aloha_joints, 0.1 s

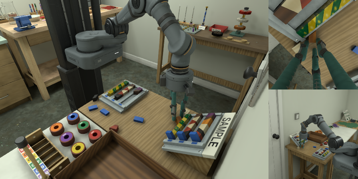R joints -48 64 50 77 -17 53 148, 635 -24 22, 12 -7 -99, 8 -99 8, 27. Torso joints 732. Base. Camera 829 -522 531, -52 61 -59, 76 64 -1
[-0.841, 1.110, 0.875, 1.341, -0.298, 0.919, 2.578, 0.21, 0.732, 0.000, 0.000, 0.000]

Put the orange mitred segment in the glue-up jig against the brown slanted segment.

[-0.847, 1.119, 0.868, 1.351, -0.296, 0.916, 2.576, 0.18, 0.732, 0.000, 0.000, 0.000]
